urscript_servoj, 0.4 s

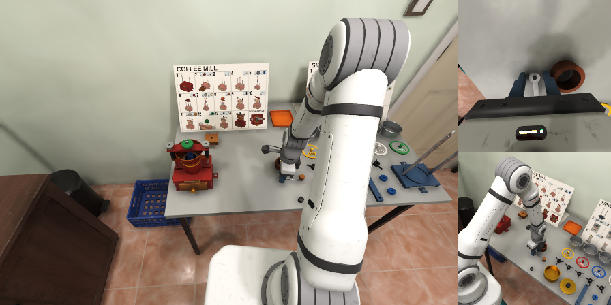R joints 3 36 126 1 18 -90, 477 -18 15, 0 0 -100, 100 -6 0, 36. Torso joints 485. Base. Camera 0 156 731, 63 5 -78, 8 -100 0
servoj([0.0443, 0.6259, 2.1967, 0.0117, 0.3166, -1.5651])
rq_move(172)
set_torso([0.485])
set_base([0.000, 0.000, 0.0000])

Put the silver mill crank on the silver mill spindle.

rq_move(230)
set_base([0.000, 0.000, -0.0006])
